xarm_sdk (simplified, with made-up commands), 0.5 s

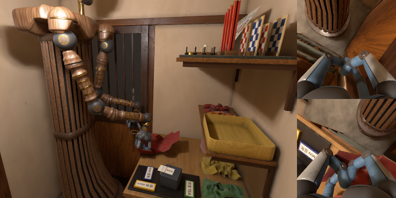R 478 -8 872, -8 -36 -93, 22 90 -37, 124, tips 0 -4 95, 5 5 109, 1 139 161, -14 3 112. L 242 365 867, -27 -6 -96, -94 21 25, 112, tips 0 -9 128, -6 -6 143, 0 -140 161, 0 0 163. Base. Camera 814 -1073 1624, -25 93 -26, 97 26 2
right.set_servo_cartesian([478.0, -8.0, 872.5, -158.3, 0.4, 166.6])
right.set_gripper_position(538)
right.move_thumb(0.0, -4.2, 95.1)
right.move_index(5.3, 5.0, 108.7)
right.move_middle(0.8, 139.2, 160.9)
right.move_ring(-14.3, 3.4, 111.9)
left.set_servo_cartesian([241.9, 364.8, 867.0, 165.1, -6.8, -100.8])
left.set_gripper_position(486)
left.move_thumb(0.0, -8.7, 127.6)
left.move_index(-6.4, -5.7, 143.4)
left.move_middle(-0.3, -140.1, 160.6)
left.move_ring(-0.4, -0.1, 163.3)
base.move(0.0, 0.0, 0.0)

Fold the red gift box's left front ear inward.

right.set_servo_cartesian([475.0, -11.1, 867.7, -154.9, 0.1, 166.6])
right.set_gripper_position(570)
right.move_thumb(0.0, -9.3, 162.1)
right.move_index(11.8, 2.2, 27.3)
right.move_middle(-1.9, 141.2, 159.7)
right.move_ring(-14.0, 2.8, 23.5)
left.set_servo_cartesian([243.9, 350.5, 864.2, 165.0, -7.8, -100.8])
left.set_gripper_position(570)
left.move_thumb(0.0, 11.0, 165.1)
left.move_index(11.6, -2.2, 27.1)
left.move_middle(-0.4, -140.5, 160.2)
left.move_ring(9.3, -0.2, 154.6)
